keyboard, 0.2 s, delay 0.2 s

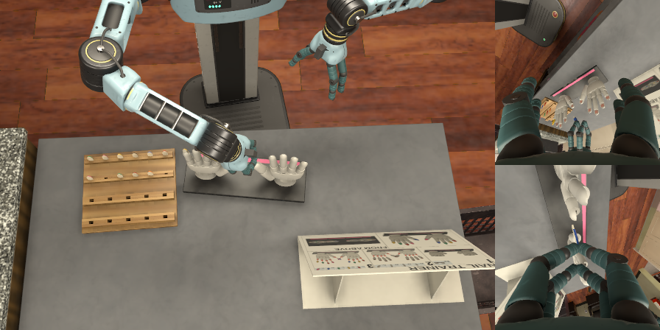R -6 1241 491, 28 94 20, 14 -25 96, 0, tips 18 -4 129, 19 7 130, -19 4 130, -19 -5 130. L 169 1170 687, -19 96 -18, 71 0 -71, 112, tips 18 66 131, 19 -66 131, -19 -66 131, -19 66 131. Base. Camera 1445, 0 93 36, 100 0 0

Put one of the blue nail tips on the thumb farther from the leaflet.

R> d1 f12 w6
